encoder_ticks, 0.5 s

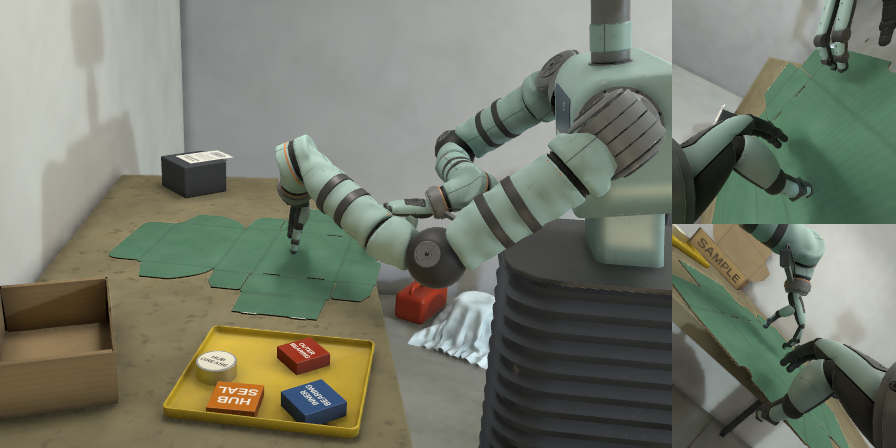R joints 51 37 -81 131 17 -113 124, 409 -36 25, 47 9 -88, 87 16 48, 59, tips 12 3 105, 18 75 106, 3 75 105. L joints 53 13 -18 79 82 -100 -15, 564 24 38, 12 2 -99, -18 98 -1, 60, tips 13 -3 105, 18 -75 106, 4 -76 105. Torso joints 221. Base. Camera 307 1300 537, 13 -93 -34, -99 -15 4
2632,2471,1131,3536,2247,763,3461,59,12,3,105,18,75,106,3,75,105,2651,2197,1840,2947,2978,910,1878,60,13,-3,105,18,-75,106,4,-76,105,221,0,0,2048

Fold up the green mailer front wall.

2633,2471,1133,3536,2249,762,3460,60,13,3,105,18,76,106,3,75,106,2648,2199,1840,2948,2979,914,1874,60,13,-3,105,18,-76,106,4,-76,105,221,0,0,2048
